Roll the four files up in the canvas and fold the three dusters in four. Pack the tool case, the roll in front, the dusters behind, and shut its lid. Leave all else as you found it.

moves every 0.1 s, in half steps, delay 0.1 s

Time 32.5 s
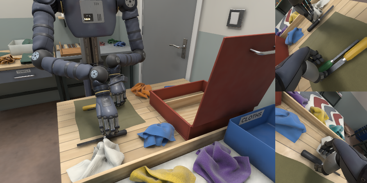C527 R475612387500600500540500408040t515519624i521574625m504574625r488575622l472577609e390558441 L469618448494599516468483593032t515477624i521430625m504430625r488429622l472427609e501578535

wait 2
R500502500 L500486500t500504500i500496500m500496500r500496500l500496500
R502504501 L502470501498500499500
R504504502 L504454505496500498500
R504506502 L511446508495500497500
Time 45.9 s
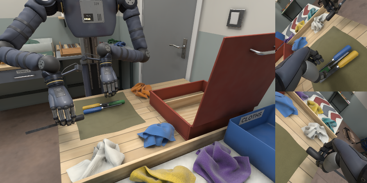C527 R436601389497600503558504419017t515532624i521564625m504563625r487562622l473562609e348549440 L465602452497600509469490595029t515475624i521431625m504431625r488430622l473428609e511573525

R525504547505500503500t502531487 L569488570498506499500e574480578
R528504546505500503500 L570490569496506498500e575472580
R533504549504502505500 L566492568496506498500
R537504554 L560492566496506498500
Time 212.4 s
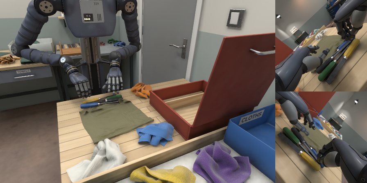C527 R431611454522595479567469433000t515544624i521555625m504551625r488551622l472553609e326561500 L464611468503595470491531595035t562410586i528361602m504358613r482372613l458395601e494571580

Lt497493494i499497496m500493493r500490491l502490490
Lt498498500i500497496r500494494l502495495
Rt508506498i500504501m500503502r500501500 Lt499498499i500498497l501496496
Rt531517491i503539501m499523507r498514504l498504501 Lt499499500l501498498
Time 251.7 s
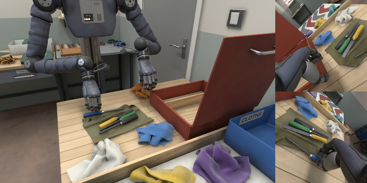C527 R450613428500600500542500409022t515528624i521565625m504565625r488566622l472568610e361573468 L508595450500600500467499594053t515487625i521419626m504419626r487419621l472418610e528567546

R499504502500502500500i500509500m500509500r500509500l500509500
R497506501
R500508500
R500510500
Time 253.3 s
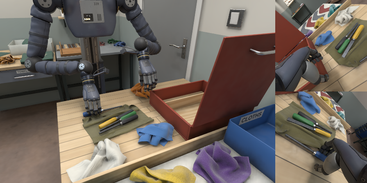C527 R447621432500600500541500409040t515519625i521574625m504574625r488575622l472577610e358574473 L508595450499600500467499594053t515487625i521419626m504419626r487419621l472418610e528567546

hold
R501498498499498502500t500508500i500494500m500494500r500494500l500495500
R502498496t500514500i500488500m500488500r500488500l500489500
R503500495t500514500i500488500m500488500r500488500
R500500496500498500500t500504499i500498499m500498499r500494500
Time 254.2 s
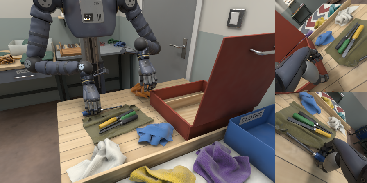C527 R448621431499600500543500410018t516532623i521565625m504565625r487563622l473563610e358574472 L508595450500600500467499594053t515487625i521419626m504419626r487419621l472418610e528567546

R500500500t502531486i500479493m501491496
hold
hold
R500484500t500531486
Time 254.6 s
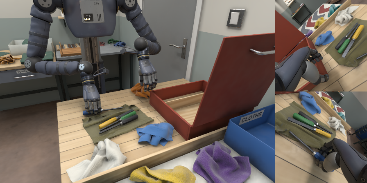C527 R448621431500600500543500410017t517533624i522565625m504564624r488562622l473563610e358574472 L508595450500600500467499594053t515487625i521419626m504419626r487419621l472418610e528567546

R501468498
R507454490500496500500
R516448479500488500500
R528452465500482500500e517486450
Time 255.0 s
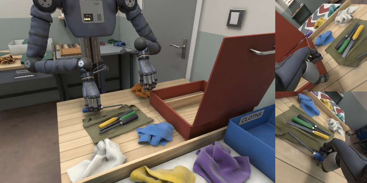C527 R449613430500600500545500410017t517533624i522565625m504564624r488562622l473563610e359573469 L508595450500600500467500594053t515487625i521419626m504419626r487419621l472418610e528567546

R536466458500480500500e523484447
R543484453500480500500e529484450
R546494452501480498500
R547498450501478498500
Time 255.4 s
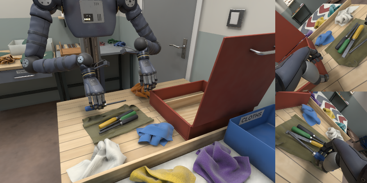C527 R457608421500600500557500418017t517533624i522565625m504564624r488562622l473563610e366570458 L508595449500600500467499594053t515487625i521419626m504419626r487419621l472418610e528567546

R547498450501478498500
R547500450501480498500
R547502450499480497500t499531486r500494498
R542516454499482497500
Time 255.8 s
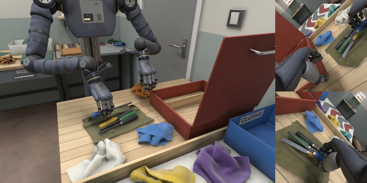C527 R469608409501600501571500430017t517533624i522565625m504564624r488562622l473563610e374566450 L508595450500600500467500594053t515487625i521419626m504419626r487419621l472418610e528567546

R534530461500486500500
R521536477500492500500
R508532493
R500520500
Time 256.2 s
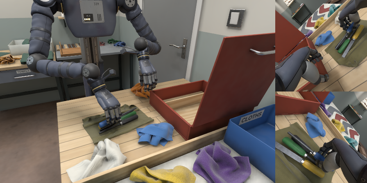C527 R474615403501600501576500435017t517533624i522565625m504564624r487562622l473563610e380564448 L508595449499600500467499594053t515487625i521419626m504419626r487419621l472418610e528567546

hold
hold
hold
R499502502
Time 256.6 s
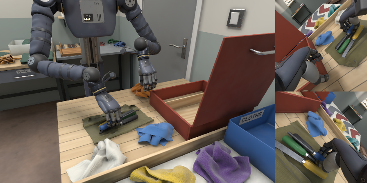C527 R474616403501600501576500434017t517532624i522565625m504564624r487562622l473563610e380565448 L508595450500600500467499594053t515487625i521419626m504419626r487419621l472418610e528567546

R499504502t498530486
R499502502
hold
hold
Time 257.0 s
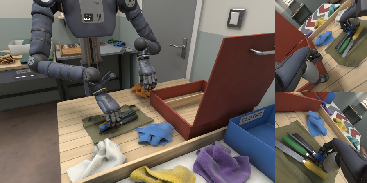C527 R474616404501600501576500434017t516532624i522564625m504564624r487562622l473563610e380565448 L508595450500600500467499594053t515487625i521419626m504419626r487419621l472418610e528567546

hold
Rt499516495i499490497m500496499r501496499
Rt501500500i500500501m500499500r500499500
Rt500499500i500502500m500502500r500502500l500502500
Rt500498500i500503500m500503500r500503500l500503500
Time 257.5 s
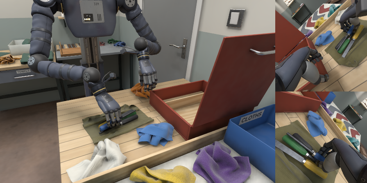C527 R474616404501600501576500434020t516530624i521565626m504564625r487562622l473563610e380565448 L508595450499600500467499594053t515487625i521419626m504419626r487419621l472418610e528567546

Rt499497499i500504499m500504499r500505500l500505500
Rt499494500i500505500m500505500r500507500l500509500
Ri500503500m500503500
Ri500501500m500502501
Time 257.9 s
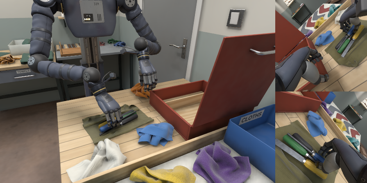C527 R474616404501600501576500434029t516526624i521570625m504569624r487569622l473570610e380565448 L508595450499600500467499594053t515487625i521419626m504419626r487419621l472418610e528567546

hold
hold
hold
Rt500499500
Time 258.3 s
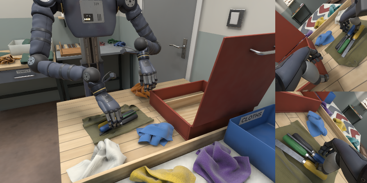C527 R474616404501600501576500434031t515524624i521570625m504570625r487571622l473573610e380565448 L508595450499600500467499594053t515487625i521419626m504419626r487419621l472418610e528567546

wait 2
R498486499t500498501 L498500499t500491500i500508500m500509500r500508500l500507500
R496472500 L495500497500502500500t500495500i500502500m500502500r500506500l500505500
R480462503498502499500t500499500 L488502493t501484498i500508499m501504499r500506500l500505500
R466462509t500501500 L480506492498502499500t500496500i500506500m500505500r500504500l500503500
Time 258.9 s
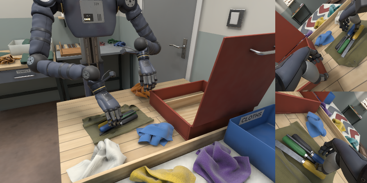C527 R472611404501600500575499434033t515522625i521570625m504570625r487571622l473573610e377564447 L507595449499600500468499595041t516480624i521424626m504423625r487426622l472423610e527567545

R450472514498504499500 L473512490t499497500i500506500m500505500r500505500l500504500
R441486518498504499500 L469516490496500498500t499501501i500504500m500505500l500504500
R437494521496504498500 L469516490496498498500t500493499i500505499r500502500
R439496522496504498500 L469518490496498500500t502481495i500511497m500505498
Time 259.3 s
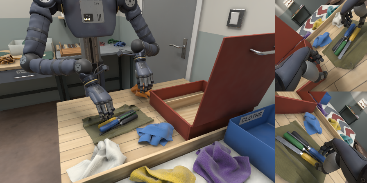C527 R460607407502600498573497432032t515523625i521570625m504570625r487571622l473573610e365565450 L501598447501600498468502595030t515475624i521431625m504429625r487430622l472427610e523570543

R448502522498504499500e443494518 L467524485496498500500t500501500i500499500m500501500
R457506522498504499500 L465530481496498498500t499506501i500497501
R467512523496502498500 L460538477496498498500
R474514523496502498500 L460542477496498498500
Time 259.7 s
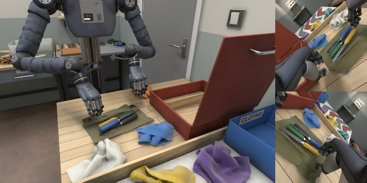C527 R450608412503600496571494430032t515523625i521570625m504570625r487571622l473573610e354564455 L494604442501600496466505594028t515474624i521432625m504431625r487430622l472428610e516573541

R481512519499502497500 L468534479i500499500
R488508514 L476524485498498499500
R495504506498500499500 L489514492
hold
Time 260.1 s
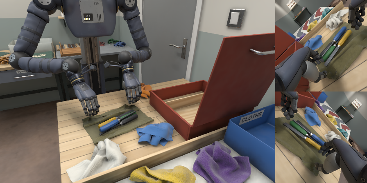C527 R447610415505600495571493430032t515523625i521570625m504570625r487571622l473573610e350565458 L488610439502600494465506594030t515476624i521431626m504431625r487430622l472428610e510575539

hold
hold
hold
R496504507503502504500 L492502507504500502500
R492508516508502506500 L485506515507498504500
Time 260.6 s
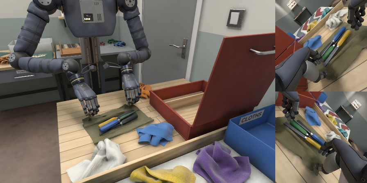C527 R447610415504600495570494429032t515523625i521570625m504570625r487571622l473573610e350565458 L488610439502600495465505594030t515476624i521431625m504431625r487430622l472428610e510575539

R488512523511504510500 L477512522512496507500
R483516527513504514500 L473516526517496507500
R483524527512504511500 L474524524515498506500
R487530520510502507500 L480530521512498504500
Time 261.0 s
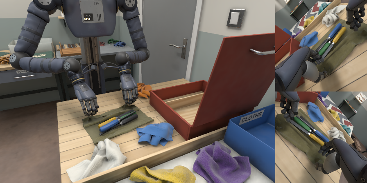C527 R443614421496600504568505427032t515523625i521570625m504570625r487571622l473573610e351565459 L483614445497600505463494593030t515476624i521431625m504431625r487430622l472428610e507576539

R493532514 L487530516e497502505
R496526507501500503500 L494526508
R498514504
L502504501502500501500
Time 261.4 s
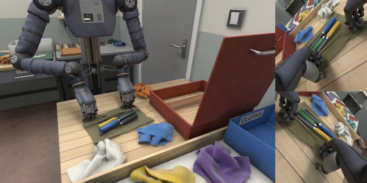C527 R442619423494600506568508427032t515523625i521570625m504570625r487571622l473573610e351566461 L481619447496600508462491592030t515476624i521431625m504431625r487430622l472428610e506577540

R500500500 L500500500
L500500500
hold
R500502500 L500502500
hold
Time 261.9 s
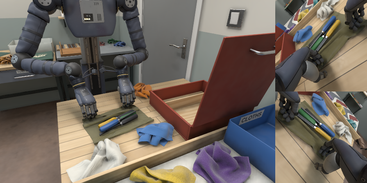C527 R442619423494600505568508427032t515523625i521570625m504570625r487571622l473573610e351566461 L481619447496600509462490592030t515476624i521431625m504431625r487430622l472428610e506577540

R500504500 L500502500
L500502500
R500502500
R499502502 L499502502
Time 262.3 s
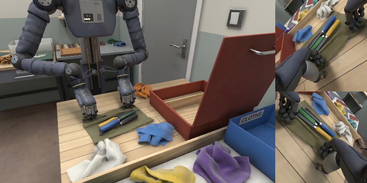C527 R442620423494600506568508427032t515523625i521570625m504570625r487571622l473573610e351567461 L481620447496600509462490592030t515476624i521431625m504431625r487430622l472428610e506577540

R496504507 L496502507
R493506514 L493502514
R489506517 L489500517
R487506516 L489502517
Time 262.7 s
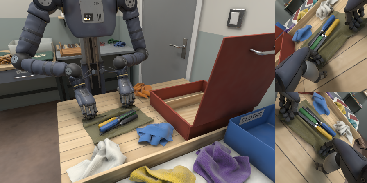C527 R441621425494600505568508427032t515523625i521570625m504570625r487571622l473573610e349567462 L479620449496600509462491592030t515476624i521431625m504431625r487430622l472428610e505577542

R487506516 L491502518
R487506516 L492502516
R488506519 L490502515
R488506519 L489504517
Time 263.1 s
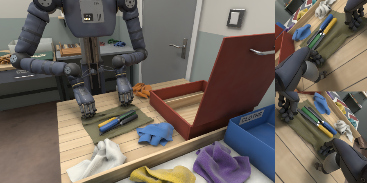C527 R439621428494600505568507427032t515523625i521571625m504570625r487571622l473573610e346566465 L478621452496600509462491592030t515476624i521431625m504430625r487430622l472428610e505577545

R486506518i499500501 L489506517
R486506518 L489506517
R486508518 L491506518500500500500
R486508518 L491506518
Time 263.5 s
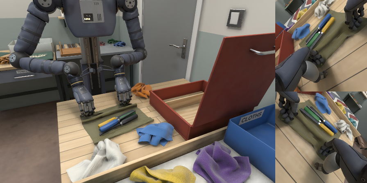C527 R437621431495600505568507427033t515523625i520571626m504570625r487571622l473573610e344566467 L475621456496600508462491592030t515476624i521430625m504430625r487430622l472428610e504577548

R485508519i500498500 L491506518
R485508519i501498499 L488506519i501501500
R486508518 L488504519
R484508517 L490504519
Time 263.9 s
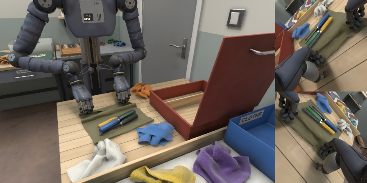C527 R434621435495600505568507427032t515523625i521570625m504570625r487571622l473573610e341565469 L473621460496600507462492592030t515476624i521431625m504430625r487430622l472428610e503578551

R486506518 L491506518
R486506518 L489504517
R486506518 L488504519
R486506518 L488506519
